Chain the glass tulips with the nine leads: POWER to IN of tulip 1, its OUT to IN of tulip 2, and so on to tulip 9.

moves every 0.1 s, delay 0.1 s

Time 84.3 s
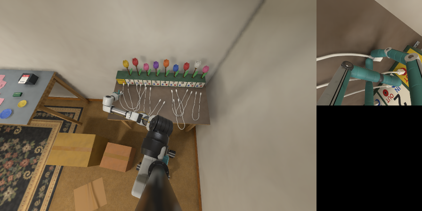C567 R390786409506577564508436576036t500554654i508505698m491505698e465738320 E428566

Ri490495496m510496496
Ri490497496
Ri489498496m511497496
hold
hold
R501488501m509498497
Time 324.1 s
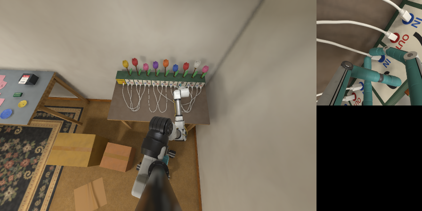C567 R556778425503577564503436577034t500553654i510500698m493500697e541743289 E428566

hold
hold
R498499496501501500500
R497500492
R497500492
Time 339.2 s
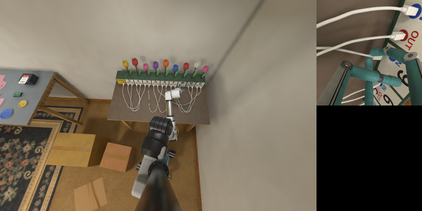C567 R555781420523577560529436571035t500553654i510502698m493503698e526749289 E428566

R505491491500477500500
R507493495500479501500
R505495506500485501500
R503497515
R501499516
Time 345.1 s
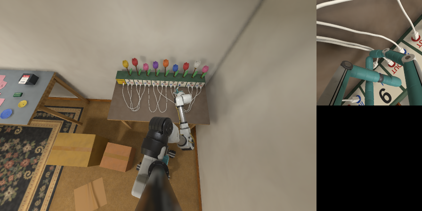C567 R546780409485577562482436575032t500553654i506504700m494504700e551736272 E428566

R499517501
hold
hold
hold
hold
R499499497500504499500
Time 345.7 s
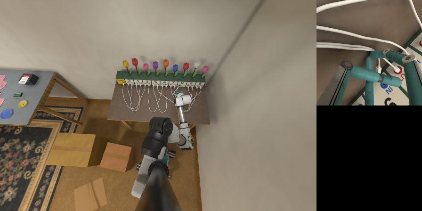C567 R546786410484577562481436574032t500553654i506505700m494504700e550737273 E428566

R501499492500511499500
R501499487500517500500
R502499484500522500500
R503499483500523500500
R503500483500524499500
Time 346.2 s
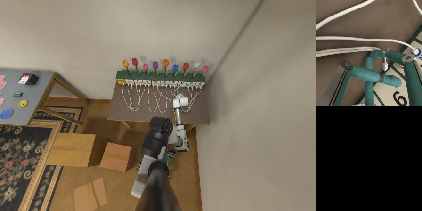C567 R547786407494577564493436576032t500553654i506504700m494504700e542741270 E428566

R503500484500524499500
R502499484500524499500
R503500484500524500500
R503500485500524500500
R503500487500520500500
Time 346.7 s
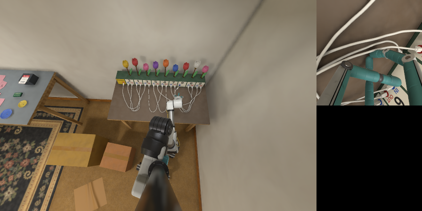C567 R551786400517577562520436574032t500553654i506504700m494504700e524748267 E428566

Rm500499499
Ri498498499m501498499
Rm501497499
R500500499i497497498
Ri497497498
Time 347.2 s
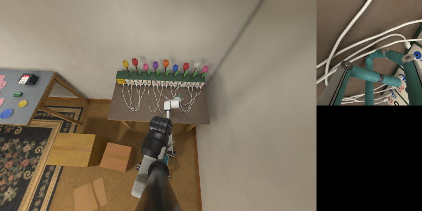C566 R552786398526577559531436570031t500553654i505503699m495503699e515750268 E428566

R499497499i497497498
R499488499i499499500
R499477499i500500501m501499501
R500471500i500502501
R500478500m501501500
Ri500501500
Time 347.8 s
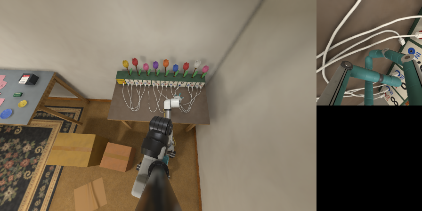C566 R552780398525577559531436570031t500553654i506503700m494502700e516750269 E428566

R500495499m500501499
hold
hold
hold
R500488500
R500478504
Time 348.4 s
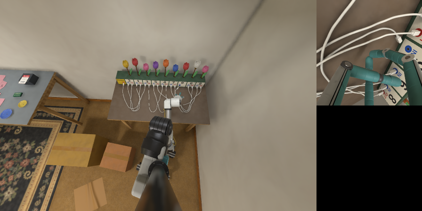C567 R552778398525577559531436570032t500553654i506503700m494503699e517750269 E428566

R503476520
R505483537
R505492545
R504496543
R502498528
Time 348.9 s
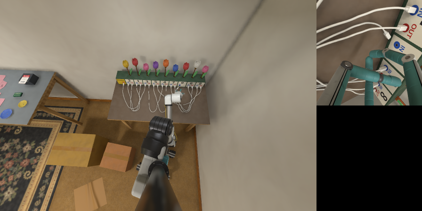C566 R553772407525577559531436570032t500553654i506503700m494503699e520750281 E428566

hold
R500498503
hold
R500498499
hold
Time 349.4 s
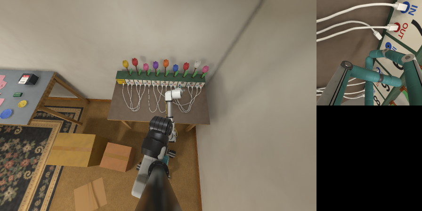C567 R554772414525577559531436571032t500553654i506503700m494503699e521750287 E428566

Ri504502499m496503499
hold
Ri504503500m495503500
Ri506504501m493504501
hold
Ri504502500
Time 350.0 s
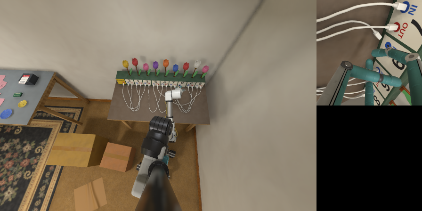C567 R554772414525577559531436570040t500553654i511507699m488507699e521750287 E428566

Ri502501500
hold
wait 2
R497499495501492500500
R494499491501485500500
R492499487501478500500
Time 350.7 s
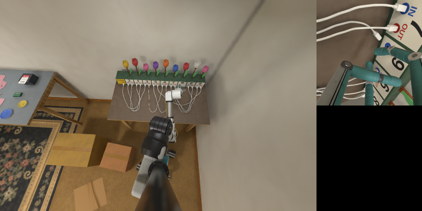C567 R554772414525577559529436571046t500553654i515509700m485509699e522750287 E428566

R491498486500476500500
R490498487500475500500
R490499487500475500500
R490498488500474500500
R490499488500474500500
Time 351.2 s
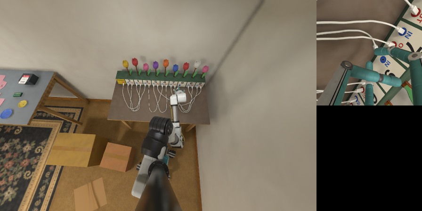C567 R548772409503576564503435576046t500553654i515509700m485509699e534746276 E428566

R490498489500475501500
R491498489500476501500
R493498492500483501500
R496498495501490500500
hold
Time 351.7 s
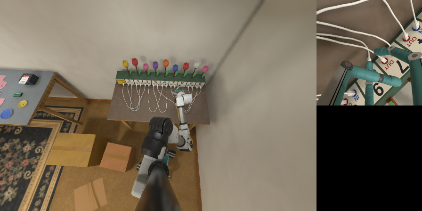C567 R544772405483576562479436574046t500553654i515509700m485509699e548738271 E428566

hold
hold
hold
Ri496498501m504498501
hold
Ri495497501m504497501
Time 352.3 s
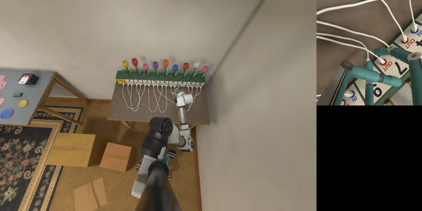C567 R543771405481576562478435573044t500553654i514508700m486508700e549737270 E428566

Ri494496499m506496499
Ri494496499m506496499
hold
hold
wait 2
R498509500499501500500
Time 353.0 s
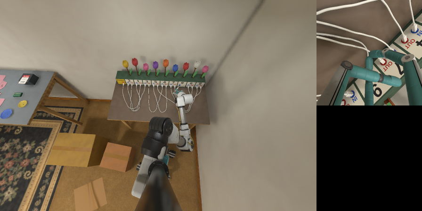C567 R543771405481576562478435573032t500553654i506503700m494503700e549737270 E428566

R498518500499502500500
R498527500499503500500
R498530500
R498529499500502500500
R499525499
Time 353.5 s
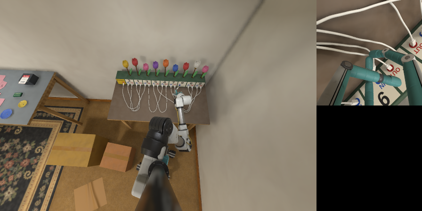C567 R543780405483577562480436574032t500553654i506503700m494503700e547739270 E428566

R499516499
hold
R499502499
hold
hold
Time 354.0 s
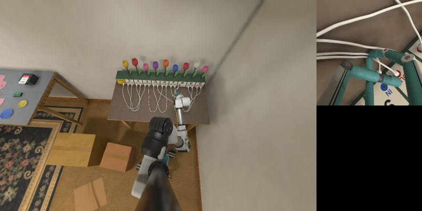C567 R543786405483576562481436574032t500553654i506503700m494505700e544740269 E428566

hold
R500499494499504500500
R502499486499512500500
R503500478500519500500
R504499473500523499500
R504499471500525499500
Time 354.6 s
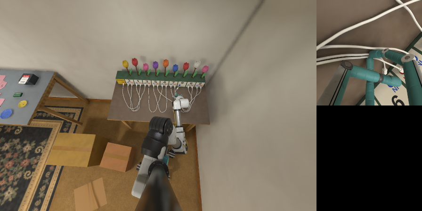C567 R545786401491577563491436576032t500553654i506503700m494506700e539742265 E428566

R505499471500526499500
R505500472500526500500
R504500478500520500500e467505490
R502500486500513500500e490500492
R502500487500512499500e499498492
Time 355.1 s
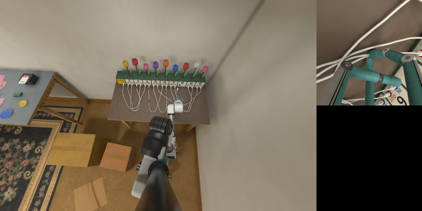C567 R549786391512577563516436575033t500553654i506504700m494505700e520746258 E428566

R503500488500511499500
Re498499496
Ri497497498
Ri495495497
R500499498i496496498
